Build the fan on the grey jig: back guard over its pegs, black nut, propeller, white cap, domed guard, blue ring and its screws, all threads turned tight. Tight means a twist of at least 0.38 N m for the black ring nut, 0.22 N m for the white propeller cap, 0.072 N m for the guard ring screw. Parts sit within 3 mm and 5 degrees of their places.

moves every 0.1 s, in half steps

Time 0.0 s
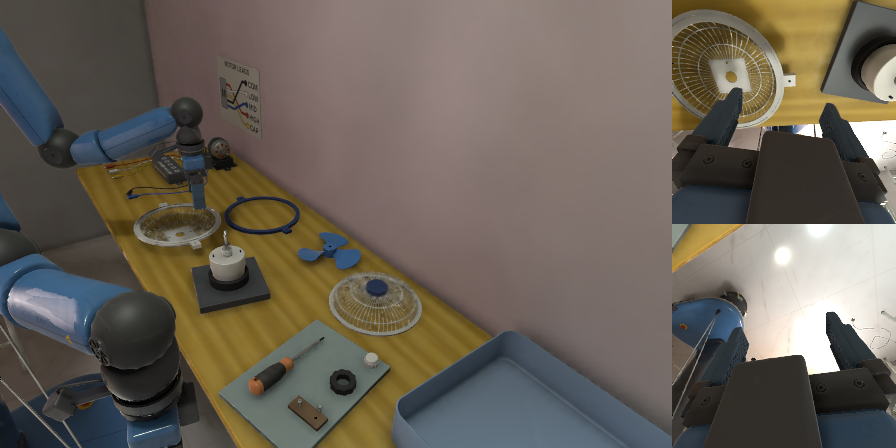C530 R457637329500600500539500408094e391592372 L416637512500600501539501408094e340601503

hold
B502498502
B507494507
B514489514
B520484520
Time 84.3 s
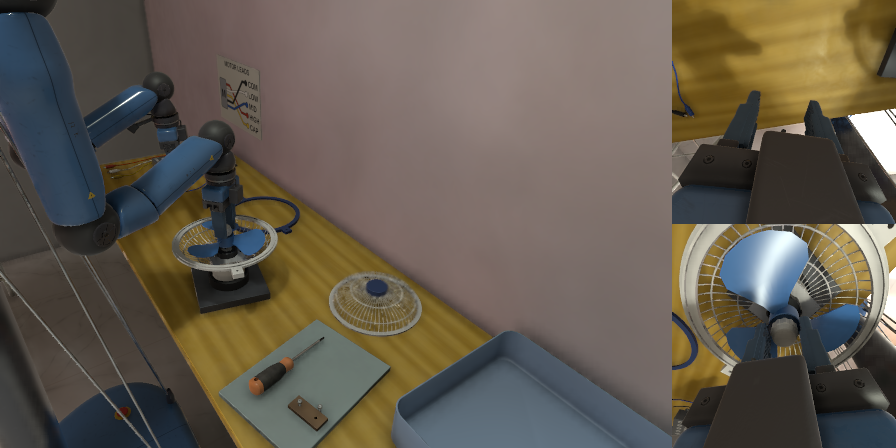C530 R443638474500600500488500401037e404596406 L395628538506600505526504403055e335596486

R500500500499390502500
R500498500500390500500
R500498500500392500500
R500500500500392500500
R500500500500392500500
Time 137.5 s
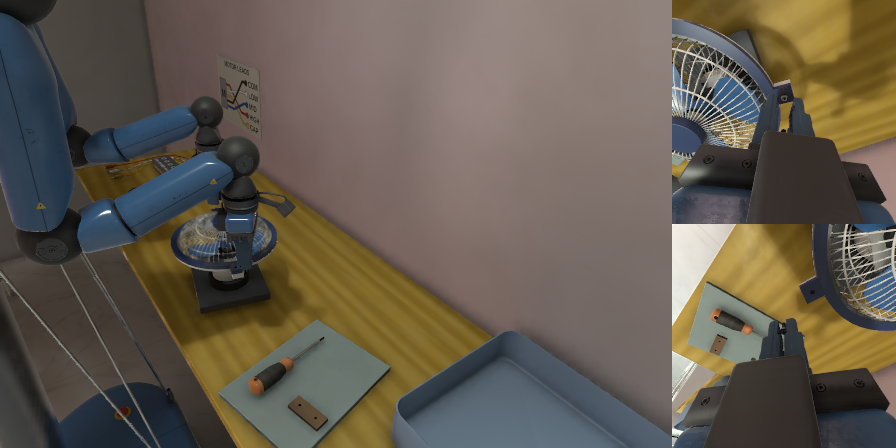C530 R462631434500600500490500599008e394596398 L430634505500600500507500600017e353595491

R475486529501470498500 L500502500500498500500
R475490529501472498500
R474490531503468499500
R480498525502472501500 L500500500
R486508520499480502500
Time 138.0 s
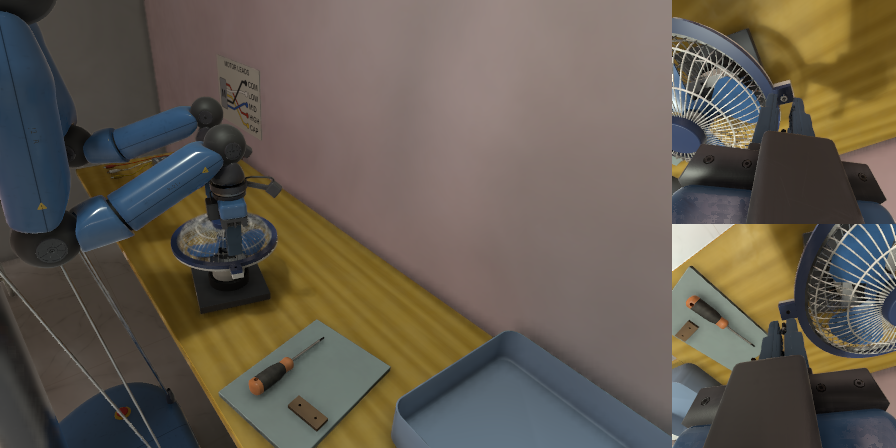C530 R455630441501600501463500593008e394596396 L429634505500600500507500600017e353595491

R493520512499490502500
R497528505
R498520499
R498508499500500500500
hold
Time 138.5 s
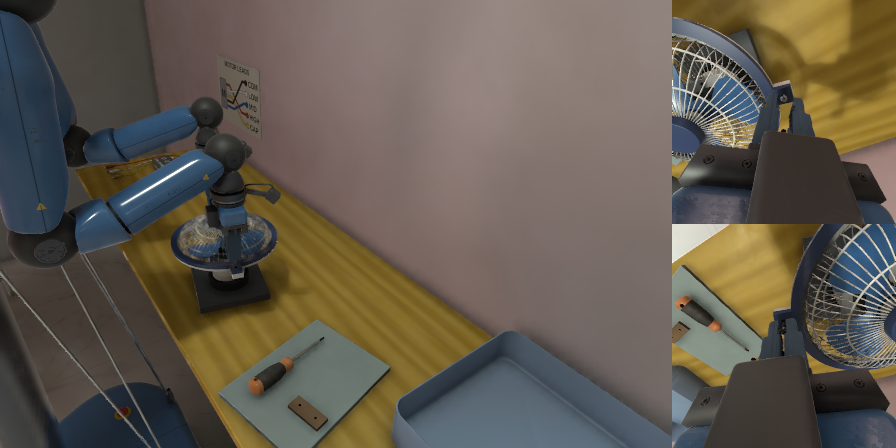C530 R455634442500600500460500592008e393596395 L429634505500600500507500600017e353595491

hold
hold
R503502499 L500504500
R503506499 L500508500
R502510501 L500510500
R502510501 L500510500
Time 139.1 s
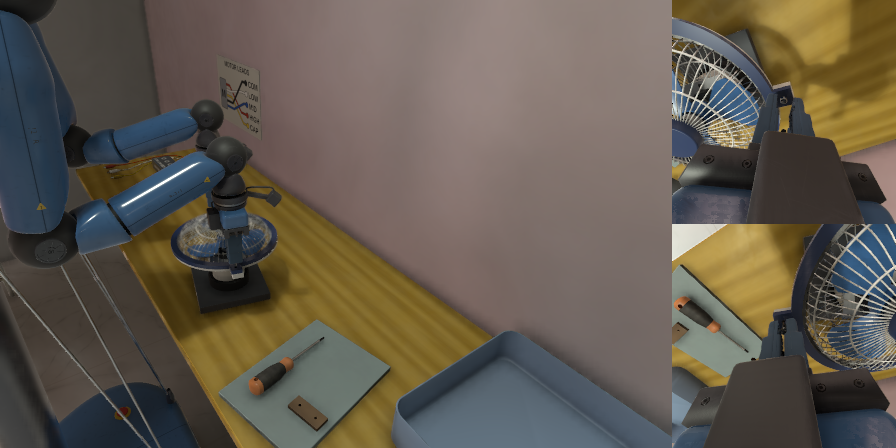C530 R455636443500600500460500592008e393596395 L430636505499600500507500600017e353595491

R502510501500502500500 L500510500
R502510501 L500508500
R500510500 L500508500500498500500
R501508498 L500510500
R503508499 L500510500501498498500
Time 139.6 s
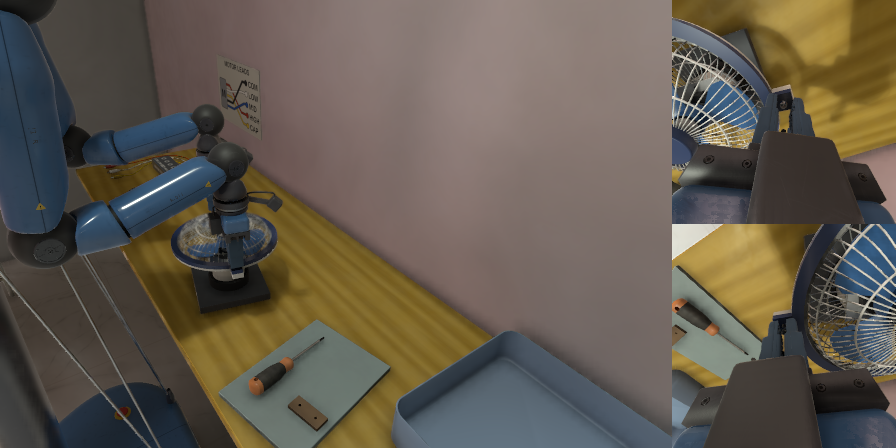C530 R456639443500600500461500592008e393596395 L430639505500600500506500600017e353595491

R500508500 L500508500
R500506500 L498504499500498500500
L500502500
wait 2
L500500500500500500489
hold
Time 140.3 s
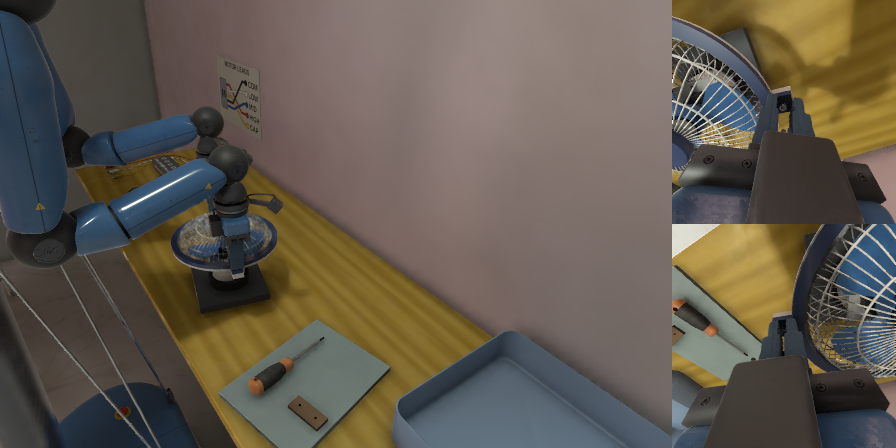C530 R456640443500600500461500592008e393596395 L430640505500600500505500600017e352595491

hold
hold
hold
L500498500
R500500500500504500500 L500498500500506500500
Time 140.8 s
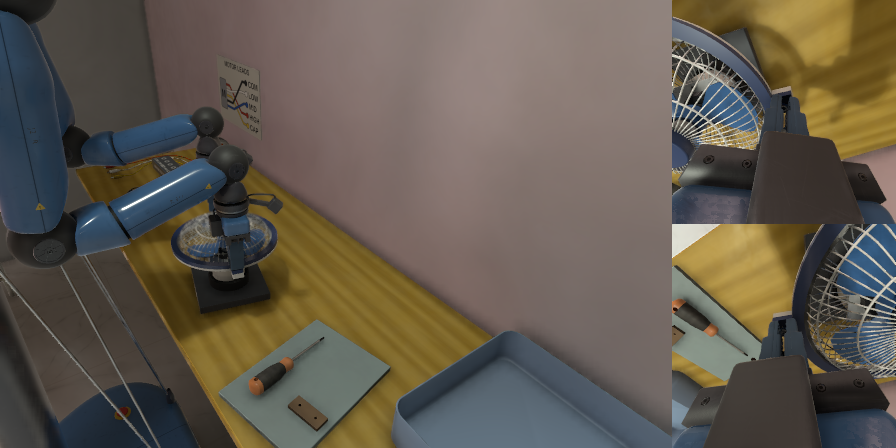C530 R456640443500600500462500592008e393596395 L430640505500600500505500600008e352595491

R500500500500540500500 L500498500500542500500
R500500500500584500500 L500498500500584500500
R500500500500604500500 L500498500500604500500
R500500500500608500500 L500498500500608500500
R500500500500608500500 L500498500500608500500
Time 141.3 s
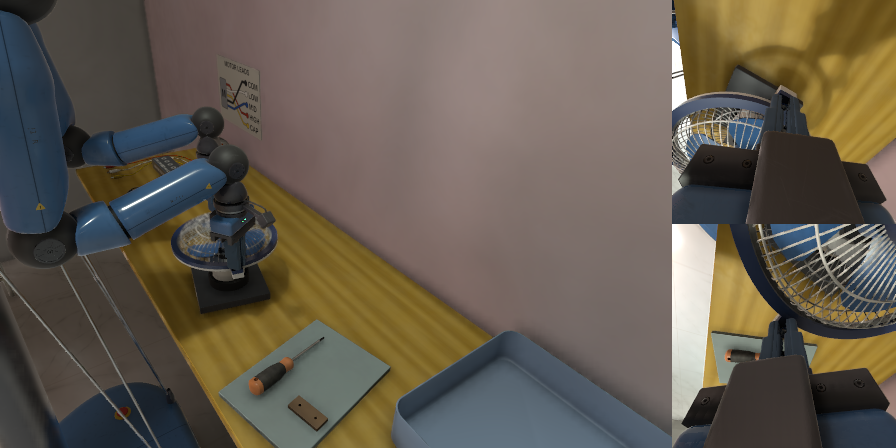C530 R456640443500600500543500590008e393596395 L430640505500600500578500562008e352595491

R500500500500608500500 L500498500500608500500
R500500500500608500500 L502500501501610498500
R500500500500608500500 L502500501499610497500
R500500500500608500500 L502500501500608500500
R500500500500608500500 L502500501500608500500
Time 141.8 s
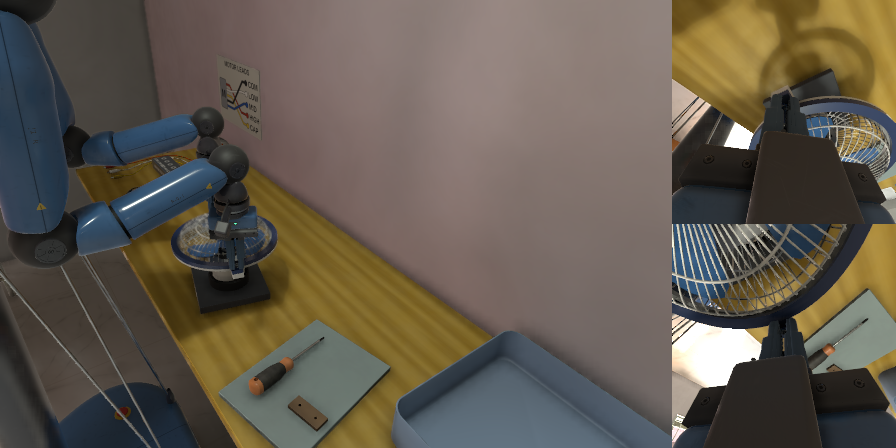C530 R456640443500600500600500508008e393596395 L430640505500600500593500463008e352595491

R501500498500608500500 L502500501500608500500
R501500498500608500500 L502500501501608498500
R501500498500608500500 L502500501501608498500
R501500498500608500500 L502500501500608500500
R499500497500610500500 L502500501500608500500
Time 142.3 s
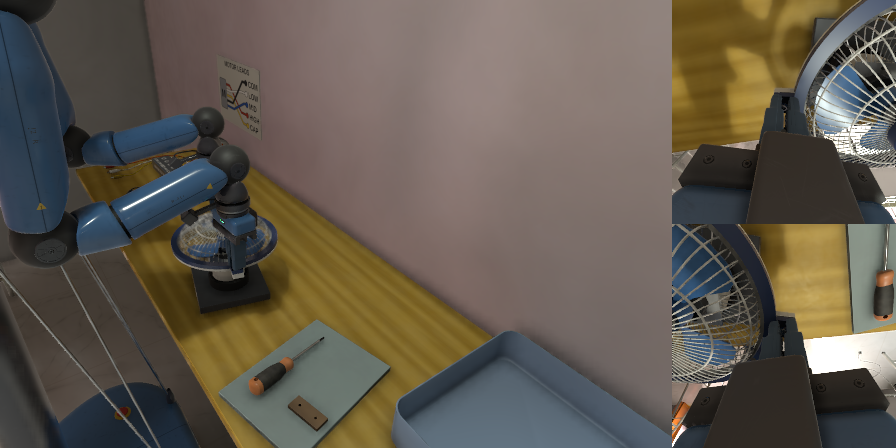C530 R456640443500600500557500418008e393596396 L430640505499600500515500401008e353595491

R499500497500608500500 L502500501501608498500
R499500497500608500500 L502500501499610497500
R498500499500608500500 L502500501498608499500
R498500499500608500500 L500500500501608498500
R498500499500608500500 L500500500501608498500
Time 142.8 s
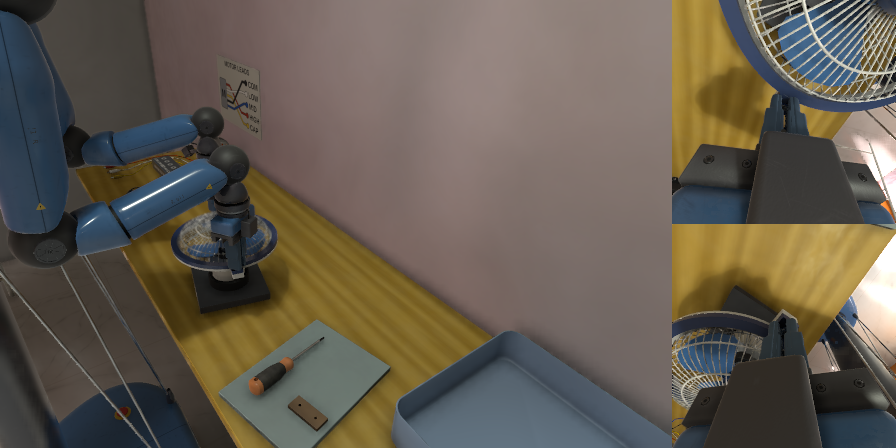C530 R456640443500600500458500409008e393596395 L430640505500600500422500438008e352595491

R498500499500608500500 L500500500501608498500
R498500499500608500500 L500500500501608498500
R498500499500608500500 L500500500500608500500
R498500499500608500500 L500500500500608500500
R498500499500608500500 L500500500501608498500
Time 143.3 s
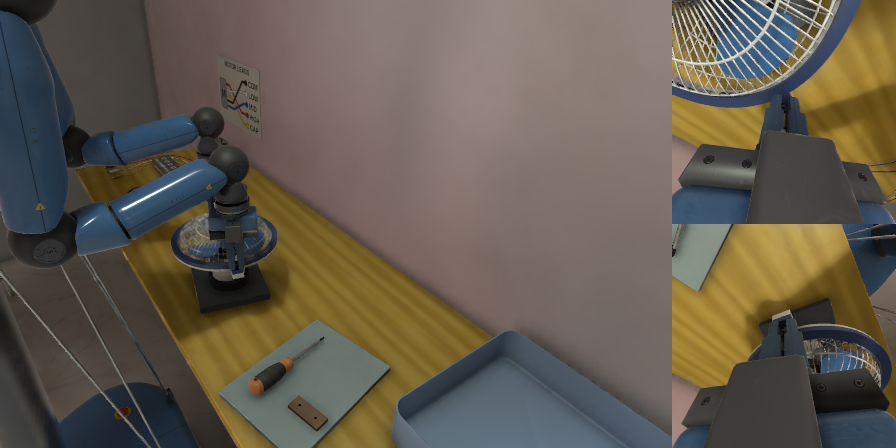C530 R456640443500600500400500491008e393596395 L430640505499600500407500536008e352595491

R498500499500608500500 L500500500501610498500
R498500499500608500500 L500500500500610500500
R497500501500602500500 L500500500498604499500
R500500500500566500500 L500500500499566497500
R500500500500524500500 L500500500501524498500
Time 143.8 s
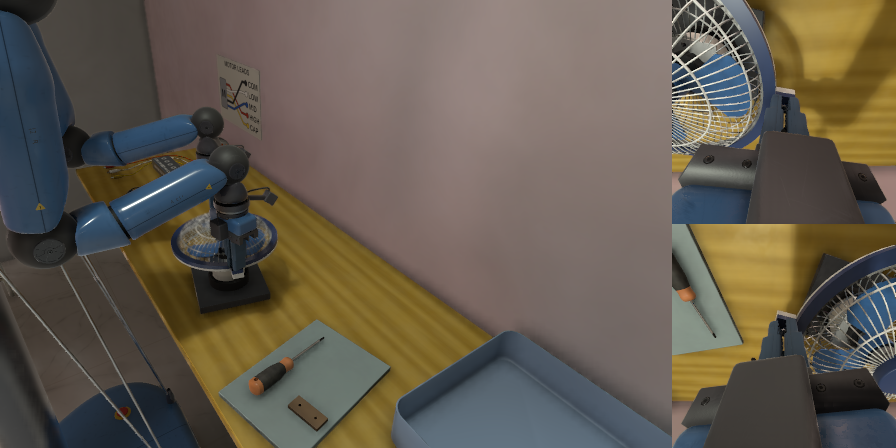C530 R456640443500600500425500566008e393596395 L430640505500600500463500593008e352595491

L500500500500504500500
hold
R500500500500500500508 L500500500500498500508
hold
hold
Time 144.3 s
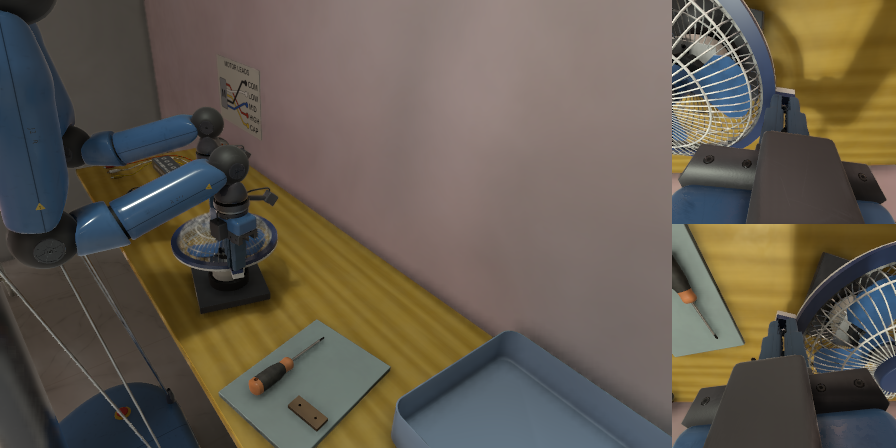C530 R456640443500600500425500566008e393596395 L430640505500600500463500593008e352595491

hold
hold
hold
R498498499500494500500 L500500500500496500500
R498498499500458500500 L500500500500458500500
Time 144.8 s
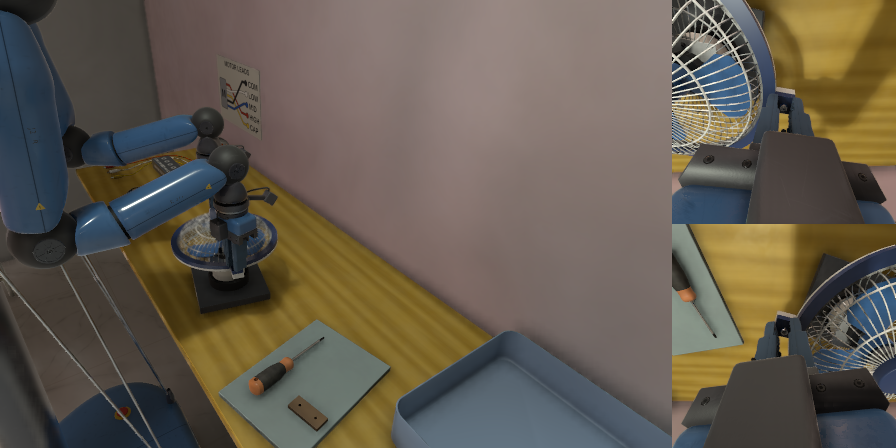C530 R456640442500600500421500561016e393596395 L430640505500600500457500590016e352595491

R500500500500414500500 L500498500500416500500
R500500500500396500500 L500498500500396500500
R500500500500392500500 L500500500500392500500
R500500500500392500500 L500500500500392500500
R500500500500392500500 L500500500499392502500
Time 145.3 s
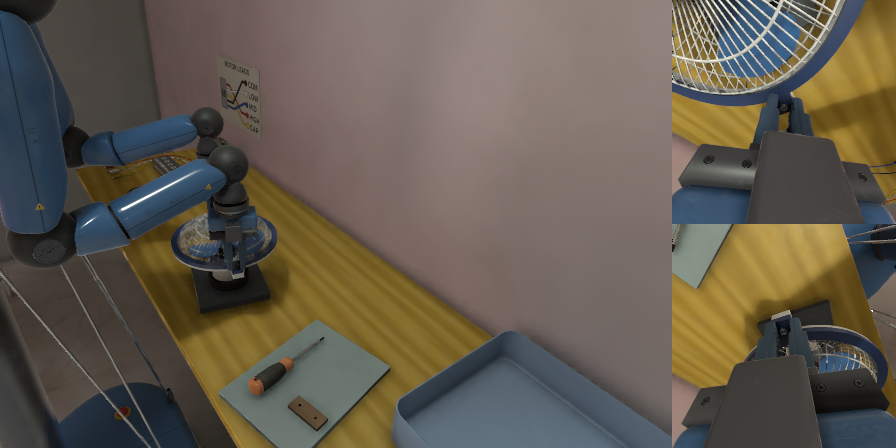C530 R456640443500600500406500467016e393596395 L430640505500600500401500513016e352595491

R500498500500392500500 L500500500499390502500
R501498498500390500500 L500500500500390500500
R500500500500390500500 L500500500500392500500
R500500500500392500500 L500498500500392500500
R500500500500392500500 L500498500500392500500
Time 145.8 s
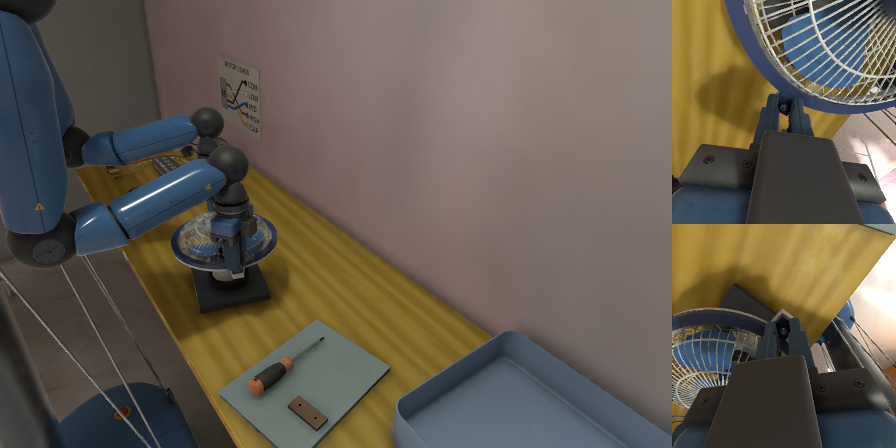C530 R456640442500600500482500402016e393596395 L430640505500600500439500421016e352595491

R500500500500392500500 L500500500499392502500
R500500500500392500500 L500500500499392502500
R502500501500392500500 L500500500500392500500
R500498500500392500500 L500500500500392500500
R499498502498392499500 L498500499500390500500
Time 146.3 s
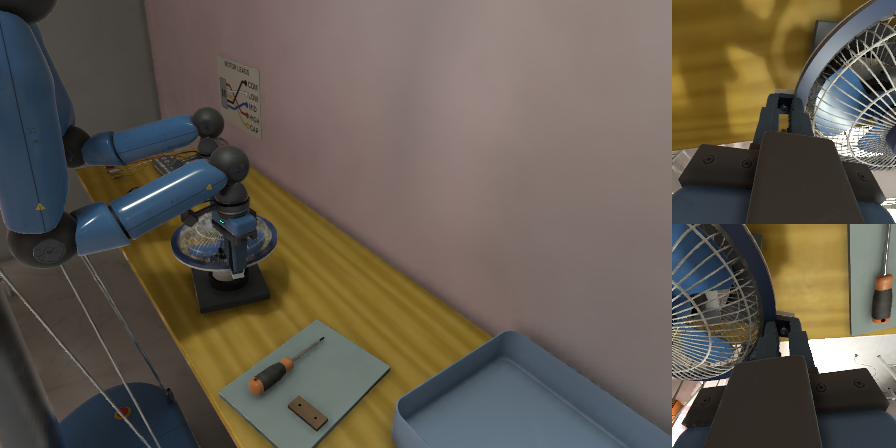C530 R456640443500600500576500435016e393596395 L430640505500600500538500408016e352595491

R499500502498390499500 L498498499500390500500
R500500500500390500500 L500498500500392500500
R498500499500392500500 L500500500500392500500
R498500499500392500500 L500500500499392502500
R500500500500392500500 L500500500499392502500
